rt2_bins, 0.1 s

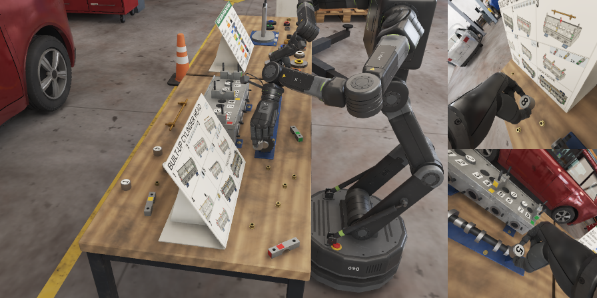R 398 -62 152, 0 0 -100, 100 0 0, 17, tips 16 23 125, 16 65 126, 7 45 63, -10 43 56, -22 42 51. L 429 434 133, 0 0 -100, -25 -97 0, 17, tips 15 -23 124, 16 -65 126, 7 -44 63, -10 -41 57, -22 -41 51. Base. Camera 332 1588 860, 15 -82 -55, -99 -17 -1

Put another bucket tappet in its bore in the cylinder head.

0 128 128 128 128 128 128 250 128 128 128 128 128 128 128 128 128 128 128 128 128 128 128 134 112 134 128 128 117 250 128 128 128 128 128 128 128 128 128 128 128 128 128 128 128 128 128 128
